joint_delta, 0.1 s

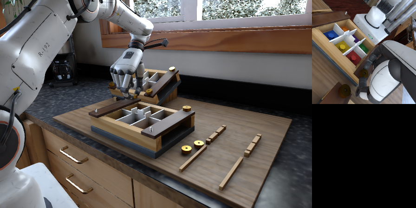R joints -27 45 59 -55 147 127, 558 242 88, 0 0 -100, -93 -36 0, 14, tips 24 41 154, 25 91 157, 9 62 92, -14 59 82, -31 59 74. Torso joints 520. Base. Camera 76 -392 334, 65 68 -33, 72 -70 -3

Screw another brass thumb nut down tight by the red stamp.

R485495508465498443501t500499500i500499500m500500508r500499506l501498504 B500500500
